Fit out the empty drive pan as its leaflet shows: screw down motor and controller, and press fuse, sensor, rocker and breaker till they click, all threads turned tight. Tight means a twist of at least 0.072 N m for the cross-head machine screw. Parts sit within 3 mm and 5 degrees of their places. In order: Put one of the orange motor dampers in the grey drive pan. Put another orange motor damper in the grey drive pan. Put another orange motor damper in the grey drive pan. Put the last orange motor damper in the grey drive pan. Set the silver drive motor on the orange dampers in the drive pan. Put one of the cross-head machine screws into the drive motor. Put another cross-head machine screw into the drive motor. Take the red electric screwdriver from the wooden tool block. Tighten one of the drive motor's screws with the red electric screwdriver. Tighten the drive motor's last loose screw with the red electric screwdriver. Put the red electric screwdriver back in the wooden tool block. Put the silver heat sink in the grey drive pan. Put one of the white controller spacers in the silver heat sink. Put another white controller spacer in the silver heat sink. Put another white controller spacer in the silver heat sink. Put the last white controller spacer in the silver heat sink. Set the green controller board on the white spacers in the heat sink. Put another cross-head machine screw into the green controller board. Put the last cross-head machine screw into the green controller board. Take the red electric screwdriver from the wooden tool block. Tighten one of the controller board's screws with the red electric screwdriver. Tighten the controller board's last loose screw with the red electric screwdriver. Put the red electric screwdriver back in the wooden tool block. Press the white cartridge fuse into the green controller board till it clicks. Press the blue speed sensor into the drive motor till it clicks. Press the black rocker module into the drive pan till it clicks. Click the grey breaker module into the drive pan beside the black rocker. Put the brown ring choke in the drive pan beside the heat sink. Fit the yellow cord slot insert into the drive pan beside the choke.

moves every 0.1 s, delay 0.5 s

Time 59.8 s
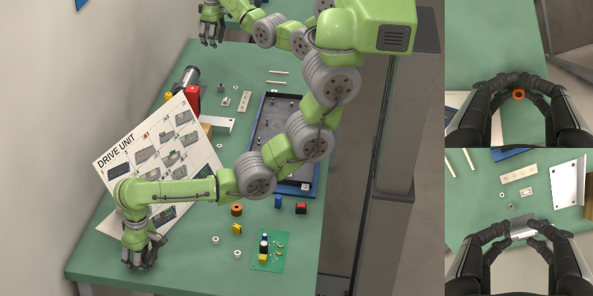C538 R487754743500600500455500411027t518479647i518522647m482521646r482479646e537718690 L442808525500600500448500415003t518511645i518491645m482483647r482517647e518743538

Lt500503501
Lt500499499i500501499m500511496r500489496
Lt500495498i500507497m500515494r500485494
hold
Lt500497499
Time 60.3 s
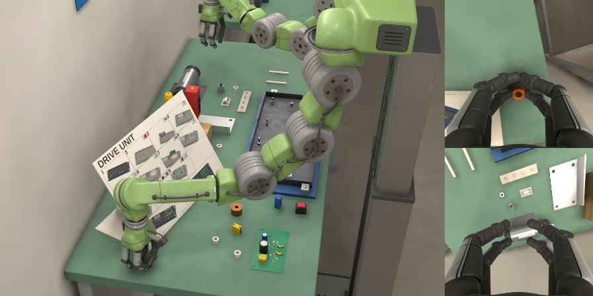C538 R487754743500600500455500411027t518479647i518522647m482521646r482479646e537718690 L442808525500600500448500415000t518509644i518493644m482483647r482517647e518743538

Lt500501500i500500501m500511496r500489496
Lt500504502i500496502m500506499r500494499
Lm500506498r500494498
Lt500499500i500501499m500511496r500489496
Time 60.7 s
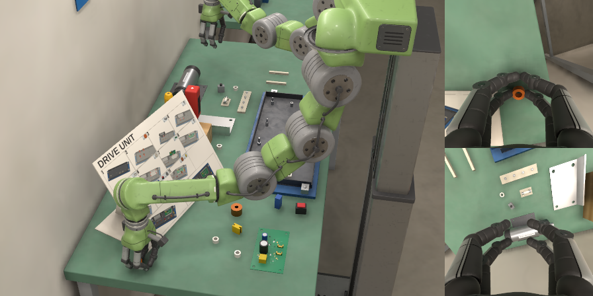C538 R487754743500600500455500411027t518479647i518522647m482521646r482479646e537718690 L442808525500600500448500415000t518508644i518495643m482483646r482517646e518743538

Lt500495498i500507497m500515494r500485494
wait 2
Lt500500499i500499500m500511497r500489497
Lt500503501i500495502m500506498r500494498
hold
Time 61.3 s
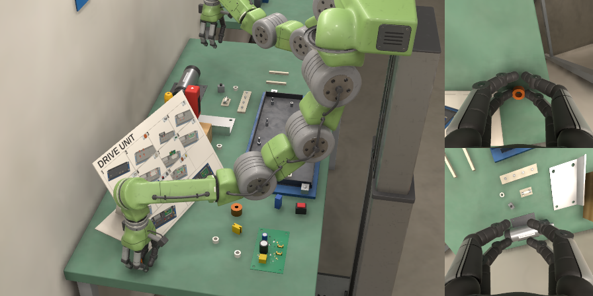C538 R487754743500600500455500411027t518479647i518522647m482521646r482479646e537718690 L442808525500600500448500415001t518510645i518493644m482483647r482517647e518743538

Lt500501500i500499500m500508497r500492497
Lt500496498i500505497m500514495r500486495
Lt500495498i500507497m500515495r500485495
hold
hold
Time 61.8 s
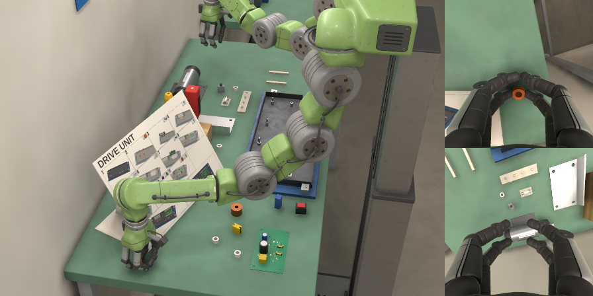C538 R487754743500600500455500411027t518479647i518522647m482521646r482479646e537718690 L442808525500600500448500415002t518510645i518492645m482483647r482517647e518743538

Lt500503502i500495502m500506498r500494498
hold
hold
Lt500499499i500502499m500511496r500489496
Lt500495497i500508496m500515494r500485494
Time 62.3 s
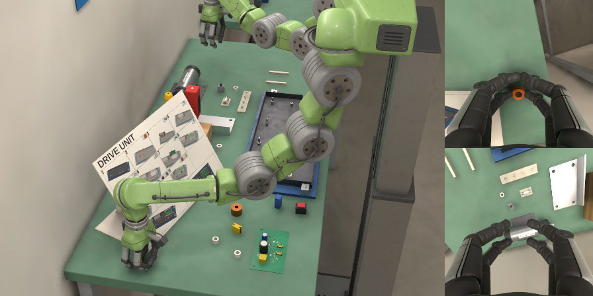C538 R487754743500600500455500411027t518479647i518522647m482521646r482479646e537718690 L442808525500600500448500415000t518508644i518495643m482483647r482517647e518743538

hold
Li500505498
Lt500499500i500501500m500512496r500488496
Lt500503501i500495502m500506498r500494498
hold
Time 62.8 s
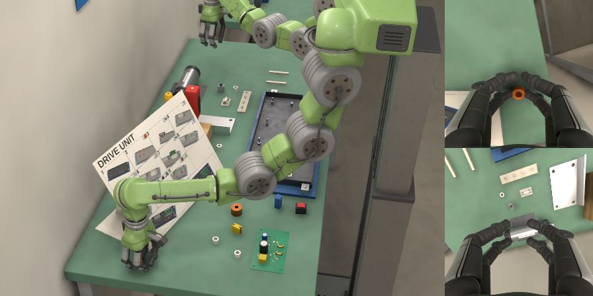C538 R487754743500600500455500411027t518479647i518522647m482521646r482479646e537718690 L442808525500600500448500415001t518510645i518492644m482483647r482517647e518743538

Lt500502501i500498501m500508498r500492498
Lt500497499i500505498m500513495r500487495
Lt500495498i500508497m500515494r500485494
hold
hold
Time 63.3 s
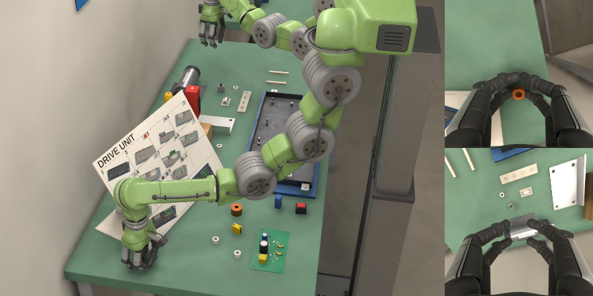C538 R487754743500600500455500411027t518479647i518522647m482521646r482479646e537718690 L442808525500600500448500415002t518510645i518492644m482483647r482517647e518743538

Lt500503501i500495502m500506498r500494498
hold
hold
Lt500498500i500502500m500511497r500489497
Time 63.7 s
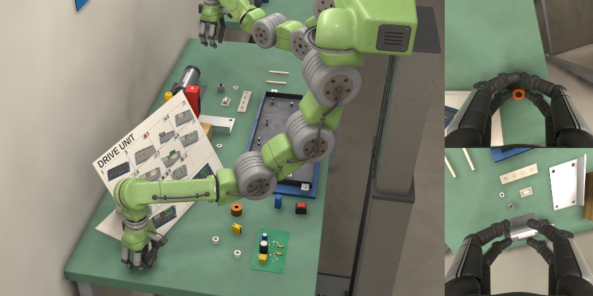C538 R487754743500600500455500411027t518479647i518522647m482521646r482479646e537718690 L442808525500600500448500415000t518508644i518495643m482483646r482517646e518743538

Lt500495498i500508497m500515495r500485495
Lt500495498
Lr500485494
Lt500503501i500496501m500506498r500494498
hold
Lt500503501i500496501
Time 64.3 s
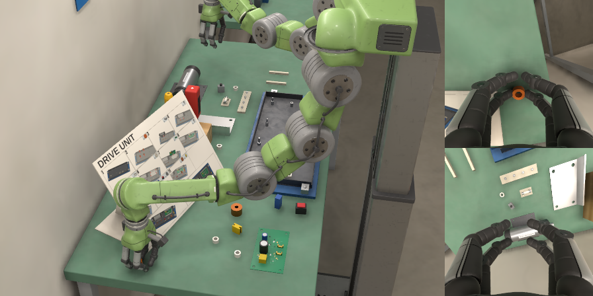C538 R487754743500600500455500411027t518479647i518522647m482521646r482479646e537718690 L442808525500600500448500415000t518508644i518494644m482483647r482517647e518743538

Lt500499499i500502499m500511496r500489496
L501497499t500495498i500507497m500515494r500485494
L501492499
L501485499
L501477499t500499500i500501500m500512496r500488496
